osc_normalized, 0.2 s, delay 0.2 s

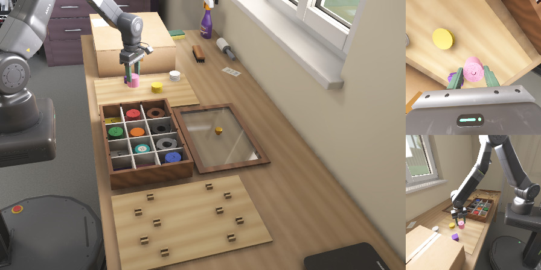R 485 285 92, 0 0 -100, -69 -72 0, 47. Base. Camera 290 -1059 853, 29 73 -62, 95 -31 8

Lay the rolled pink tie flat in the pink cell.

[-0.030, -0.325, 0.066, 0.000, 0.000, 0.000, 0.19, 0.000, 0.000, 0.000]
